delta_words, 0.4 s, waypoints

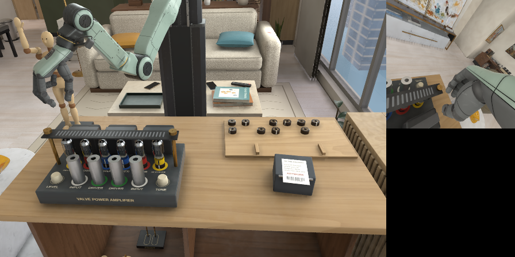R -448 420 873, 0 100 -1, -81 0 -58, 30, tips 20 32 149, 31 81 150, 8 81 150, -13 48 80. Base. Camera 703, -2 53 85, 100 4 0

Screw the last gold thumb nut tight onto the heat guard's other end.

done
